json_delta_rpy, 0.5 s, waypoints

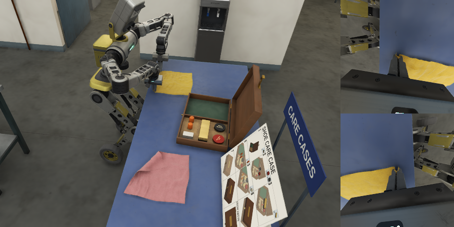R 307 -141 15, -2 25 -97, -99 -10 0, 2. L 283 98 15, 3 -24 -97, 99 11 0, 2. Base. Camera 690 -1477 1037, -15 73 -66, 97 23 3

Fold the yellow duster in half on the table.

{"right": {"position": {"x": 8.5, "y": 0.9, "z": 43.3}, "rotation": {"roll": -0.1, "pitch": 0.3, "yaw": 0.0}, "grip": 0.00}, "left": {"position": {"x": 8.8, "y": 1.6, "z": 42.6}, "rotation": {"roll": 0.1, "pitch": 0.3, "yaw": 0.0}, "grip": 0.00}}
